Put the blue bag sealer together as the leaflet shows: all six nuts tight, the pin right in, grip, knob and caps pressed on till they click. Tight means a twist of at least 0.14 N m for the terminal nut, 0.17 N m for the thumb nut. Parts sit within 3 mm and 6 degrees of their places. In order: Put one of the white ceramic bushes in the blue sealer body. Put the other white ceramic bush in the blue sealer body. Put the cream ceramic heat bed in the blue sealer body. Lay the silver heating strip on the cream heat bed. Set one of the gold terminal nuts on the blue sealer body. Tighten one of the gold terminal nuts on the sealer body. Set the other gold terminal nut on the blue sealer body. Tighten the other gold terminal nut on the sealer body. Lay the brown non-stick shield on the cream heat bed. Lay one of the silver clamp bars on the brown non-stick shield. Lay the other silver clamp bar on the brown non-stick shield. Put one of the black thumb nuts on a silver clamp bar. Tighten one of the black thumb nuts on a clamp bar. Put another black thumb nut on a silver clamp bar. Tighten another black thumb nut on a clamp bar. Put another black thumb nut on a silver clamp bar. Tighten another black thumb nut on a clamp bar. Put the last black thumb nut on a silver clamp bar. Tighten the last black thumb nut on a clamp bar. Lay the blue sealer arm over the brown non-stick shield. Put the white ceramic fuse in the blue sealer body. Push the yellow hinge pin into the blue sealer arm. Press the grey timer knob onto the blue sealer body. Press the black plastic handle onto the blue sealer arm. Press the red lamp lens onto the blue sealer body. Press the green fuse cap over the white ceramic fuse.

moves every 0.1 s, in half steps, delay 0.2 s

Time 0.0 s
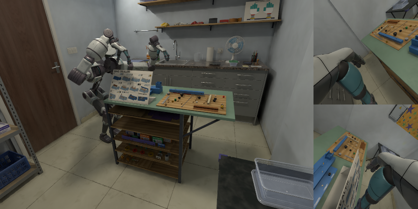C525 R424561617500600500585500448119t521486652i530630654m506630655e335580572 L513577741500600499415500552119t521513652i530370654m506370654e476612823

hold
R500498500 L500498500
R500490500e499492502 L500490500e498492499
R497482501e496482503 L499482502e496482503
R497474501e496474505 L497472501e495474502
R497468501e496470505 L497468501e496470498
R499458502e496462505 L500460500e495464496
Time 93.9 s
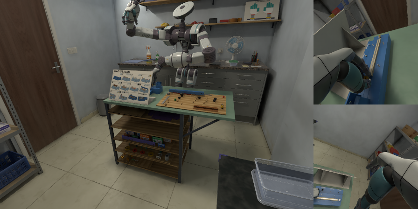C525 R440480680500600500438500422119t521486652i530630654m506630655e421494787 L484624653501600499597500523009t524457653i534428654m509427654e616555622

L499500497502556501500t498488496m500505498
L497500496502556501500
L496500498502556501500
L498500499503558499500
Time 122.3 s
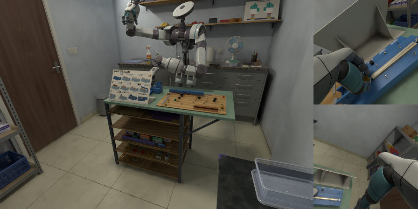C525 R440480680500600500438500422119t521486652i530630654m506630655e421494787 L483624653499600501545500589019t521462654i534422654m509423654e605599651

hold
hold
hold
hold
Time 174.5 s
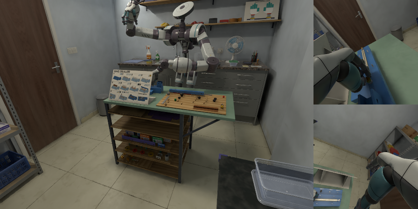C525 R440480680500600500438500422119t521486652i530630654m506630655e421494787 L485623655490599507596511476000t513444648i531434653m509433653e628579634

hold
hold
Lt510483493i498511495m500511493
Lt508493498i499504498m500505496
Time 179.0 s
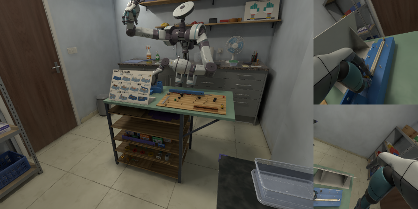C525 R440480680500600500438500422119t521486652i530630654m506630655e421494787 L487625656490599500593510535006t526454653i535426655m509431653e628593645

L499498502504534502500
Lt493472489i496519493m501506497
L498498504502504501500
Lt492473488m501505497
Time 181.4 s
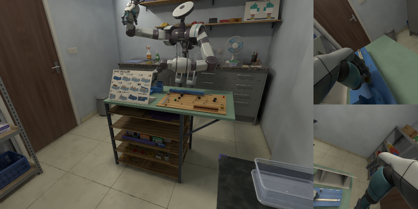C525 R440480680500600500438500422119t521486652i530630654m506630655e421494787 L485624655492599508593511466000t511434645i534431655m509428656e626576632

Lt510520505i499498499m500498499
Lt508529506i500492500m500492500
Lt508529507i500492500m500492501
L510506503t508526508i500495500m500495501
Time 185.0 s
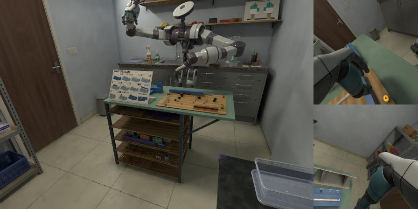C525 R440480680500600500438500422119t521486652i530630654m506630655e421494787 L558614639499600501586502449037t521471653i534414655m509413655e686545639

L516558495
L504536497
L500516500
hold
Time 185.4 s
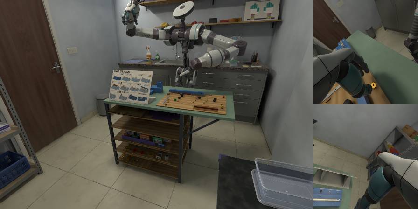C525 R440480680500600500438500422119t521486652i530630654m506630655e421494787 L565627637500600500585500448037t521471653i534414655m509413655e692545643

hold
hold
L500514500t500498500i500503500m500503500
L503532499t500495500i500505500m500505500
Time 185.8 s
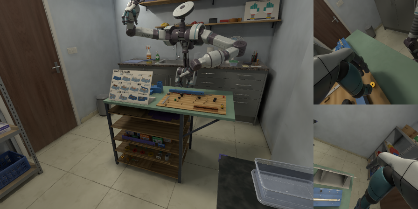C525 R440480680500600500438500422119t521486652i530630654m506630655e421494787 L565628638500600500585500448037t521471653i534414655m509413655e691545643

L505548498t500495500i500505500m500505500
L506552496t500496500i500505500m500505500
L504544500t500496500i500505500m500505500e494512499
L502530501t500496500i500505500m500506500e495506497
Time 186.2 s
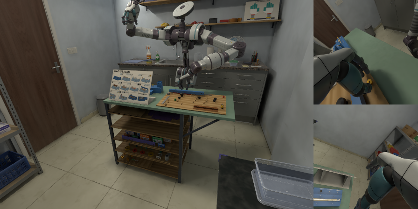C525 R440480680500600500438500422119t521486652i530630654m506630655e421494787 L566635637501600500585500448027t522466653i534419655m509418655e691548643

L500514500t500496500i500506500m500506500
Lt500495500i500505500m500506500
Lt500495500i500506500m500506500
Lt499500500i500507500m500501500
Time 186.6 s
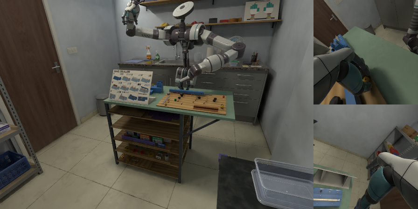C525 R440480680500600500438500422119t521486652i530630654m506630655e421494787 L566640637500600500585500448017t522462653i534424655m509426655e690550643

Li500508499
Li499509499
Lt500493498i499505498m499505498
Lt501488497i498506497m499507497
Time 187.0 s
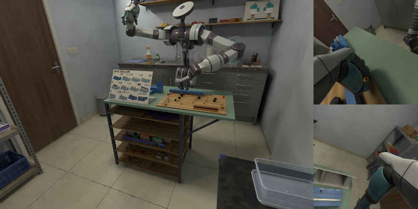C525 R440480680500600500438500422119t521486652i530630654m506630655e421494787 L566640637500600500585500448015t521463654i535428656m510427655e689550643

L505504498t501485496i498507496m499509496
L504486497t501487497
L498460499i499505498
L483430507500498500500
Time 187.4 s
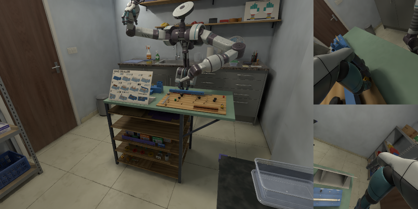C525 R440480680500600500438500422119t521486652i530630654m506630655e421494787 L566640637500600500585500448009t522459653i533431654m509428655e690550643

L464416518500494500500
L432432534500488500500
L404456546500482500500
L389476554500480500500e427550471
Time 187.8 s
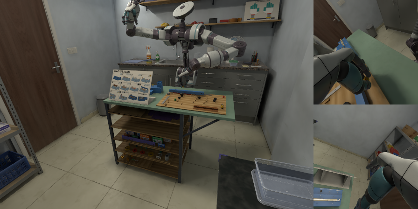C525 R440480680500600500438500422119t521486652i530630654m506630655e421494787 L561625640500600500587500451009t522459653i534431654m509428655e690546642

L387482554500478500500e418552471
L386484555499478502500
L388486556499478502500
L387484554499478502500
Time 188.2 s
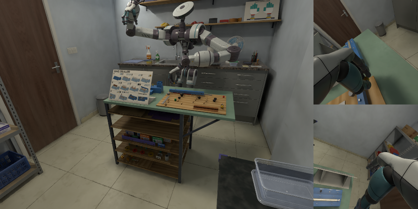C525 R440480680500600500438500422119t521486652i530630654m506630655e421494787 L538620651501600500593499464009t522459653i534431654m509428655e675556636

L384486550499478502500
L380486544499478502500
L380486539499478502500
L379486534497478501500e369542503
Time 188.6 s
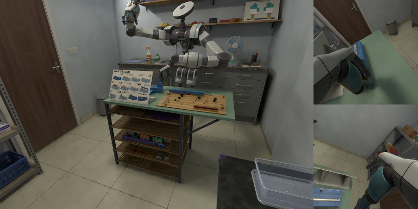C525 R440480680500600500438500422119t521486652i530630654m506630655e421494787 L514617662501600501598499480009t522459653i534431654m509428655e653569633

L379486529497478501500e368532506
L377486524497478501500
L376486521499478502500
L376488517499480502500
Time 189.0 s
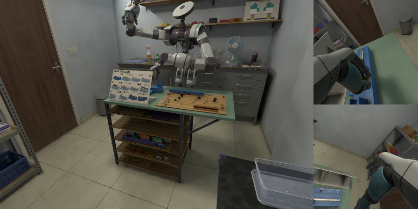C525 R440480680500600500438500422119t521486652i530630654m506630655e421494787 L488614669501600500600499496009t522459653i534431654m509428655e624579634

L374488512497480501500
L376488508497478501500t500488497i499503500e376498530
L376488508497478501500e379492534
L375490505497478501500e381488542
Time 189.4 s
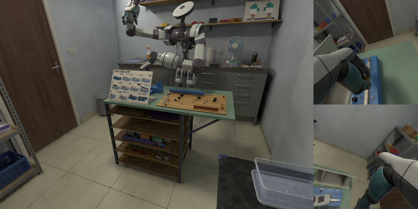C525 R440480680500600500438500422119t521486652i530630654m506630655e421494787 L461611672501600501599499512009t522459653i534431654m509428655e596582639

L379500505497480501500i499505498e389488548
L404528504498484504500e420500545
L434558503498488504500e451516541
L467564499e480522528
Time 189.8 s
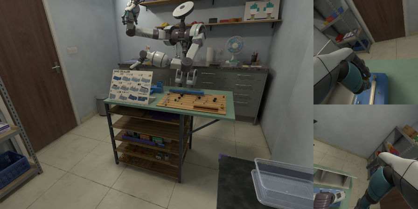C525 R440480680500600500438500422119t521486652i530630654m506630655e421494787 L435610674501600501596499527009t521459653i533431655m509428655e570579648

L489546499
L501526498
hold
hold
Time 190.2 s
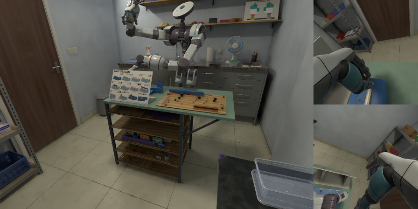C525 R440480680500600500438500422119t521486652i530630654m506630655e421494787 L428620674500600500595500531009t521459653i533431655m509428655e564582654

hold
hold
hold
L502500501
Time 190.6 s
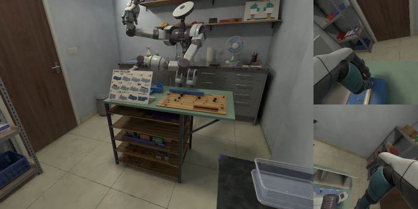C525 R440480680500600500438500422119t521486652i530630654m506630655e421494787 L428621674500600500595500531009t521459653i533431655m509428655e564583654

L505502504
L505506507
L503510504
L500510500
L500510500
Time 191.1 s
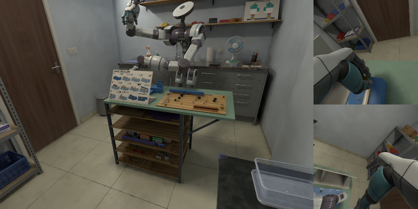C525 R440480680500600500438500422119t521486652i530630654m506630655e421494787 L429622675500600500595500531009t521459653i533431655m509428655e565584654

L499512502t501487496i500503499
L500512500
L500508500
L500500500
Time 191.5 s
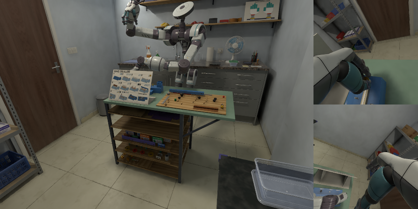C525 R440480680500600500438500422119t521486652i530630654m506630655e421494787 L429624675500600500595500531009t521459653i534431655m509428655e565585655

hold
L499500502
hold
hold
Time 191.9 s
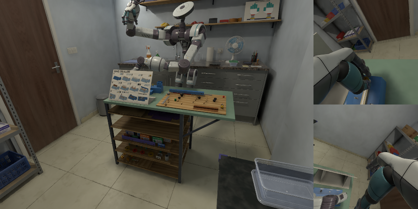C525 R440480680500600500438500422119t521486652i530630654m506630655e421494787 L429624675500600500595500531009t521459653i534431655m509428655e565585655

hold
L499500502500516500500
L499500502500532500500
L500500500500548500500t500490497i499502499m500508497
L500500500501560498500
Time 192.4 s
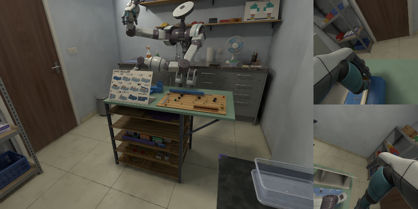C525 R440480680500600500438500422119t521486652i530630654m506630655e421494787 L429624675500600500597500524009t521459653i534431655m509428655e566583653

L500500500503566499500t500489497
L498500499503566499500t500487496i499503499
L499500502503566499500
L499500502503568499500
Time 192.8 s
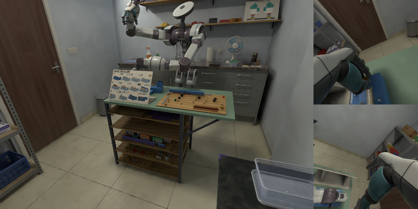C525 R440480680500600500438500422119t521486652i530630654m506630655e421494787 L429624675500600499599500486009t521459653i534431654m509428655e566579650

L500500500503568499500
L500500500503568499500
L500502500501566498500
L499502502501558498500
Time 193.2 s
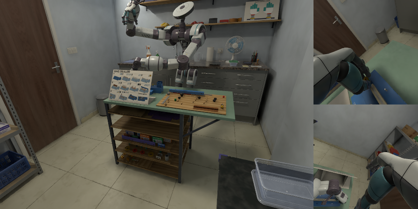C525 R440480680500600500438500422119t521486652i530630654m506630655e421494787 L430624675500600500580500440009t521459653i533431654m509428655e560573650

L499500502501536498500
hold
hold
hold
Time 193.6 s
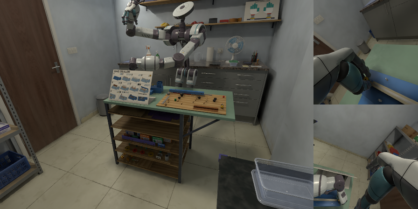C525 R440480680500600500438500422119t521486652i530630654m506630655e421494787 L430624675499600500551501414009t521460653i533431654m509429655e550569655

L500500500498482499500t500490498i500502500m500505498
L500498500498462499500t500497499i500501500m500502499
L500498500500442500500t500501500i500500499m499500500e553518470
L500496500500428500500i500499500m500499500
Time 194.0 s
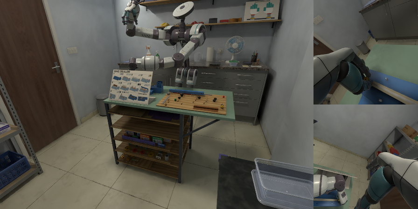C525 R440480680500600500438500422119t521486652i530630654m506630655e421494787 L429624674500600500554500416009t521460653i534431655m509429655e551569654

L501494498499420502500t501500500i500498500e555532483
L501496498499420502500t500501500m500499500
L501500498499420502500t500503500i499497500m500498500
L500500500499420502500i499496500m500496499
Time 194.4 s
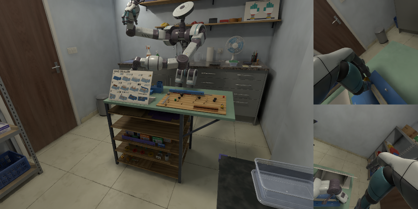C525 R440480680500600500438500422119t521486652i530630654m506630655e421494787 L429623675501600500587499451013t521462654i534430655m509427655e562574649

L502502501499418502500t500501500i500496500m500497500
L501502503497412501500m500499500
L501502503496406500500t500498500i500496500m500499500
L498502504496400500500i500497500
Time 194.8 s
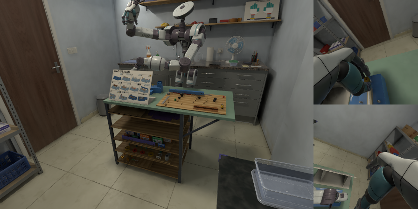C525 R440480680500600500438500422119t521486652i530630654m506630655e421494787 L430623675501600501600499508019t521464654i533426655m509423655e566581651

L498500504496396500500e441528574
L500502504496396500500e429500563
L500502504495402497500e420462536
L497500501495414497500e419436520
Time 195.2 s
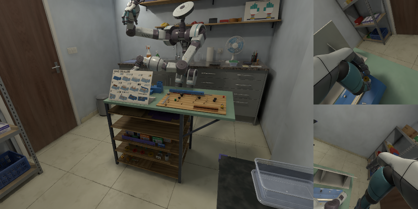C525 R440480680500600500438500422119t521486652i530630654m506630655e421494787 L429624675500600502570499571020t521463654i533422655m509422655e559589664

L498502499495434497500e432442516
L499498497496464498500m500502499
hold
hold
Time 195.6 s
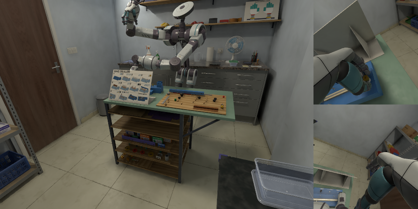C525 R440480680500600500438500422119t521486652i530630654m506630655e421494787 L429624675499600500516500599020t521462654i533422655m509421655e544580670

hold
hold
Lt500498500i500501500m500501500
Lt500494500i500505500m500504500
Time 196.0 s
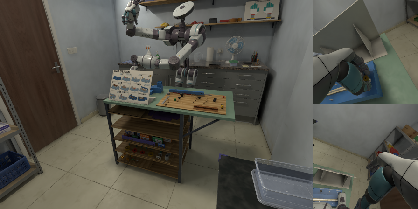C525 R440480680500600500438500422119t521486652i530630654m506630655e421494787 L429624675500600500511500599020t521462654i533422655m509422654e543579671

Lm499500500
Lt500494500i500503500
Lt500494500i500499500m500499500
Lt500496499i500504499m500503500
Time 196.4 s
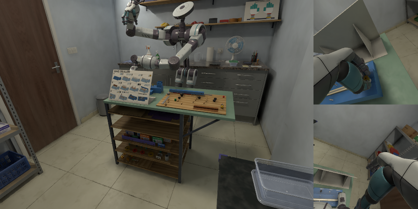C525 R440480680500600500438500422119t521486652i530630654m506630655e421494787 L429624675500600500511500599013t521458654i534425655m509423655e543579671

Lt501492497i499507498m500506499
Lt501491496i499508497m500507497
Li499507498m500505498
L501500498500512500500i499505498e506480474
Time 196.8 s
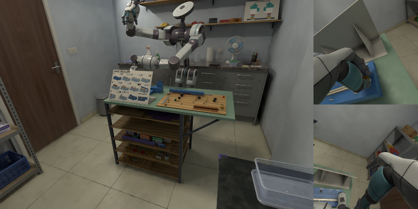C525 R440480680500600500438500422119t521486652i530630654m506630655e421494787 L429624675500600500511500599010t521455653i534426655m509424655e543579671

L501500498500528500500e516458445
L502500496500552500500e535460428
L504502497503574499500t501489497i499505499
L503502495503592499500t501487496i499506499m500505498e570478421
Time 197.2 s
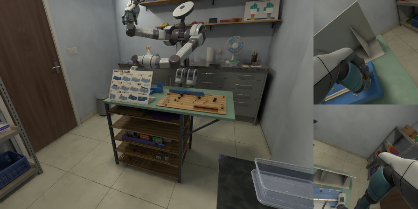C525 R440480680500600500438500422119t521486652i530630654m506630655e421494787 L429624675500600499525501597009t522456653i534427654m509425654e544575665

L501500494504604500500
L498502495504604500500e567468431
L498502495504596502500
L498502495504586502500
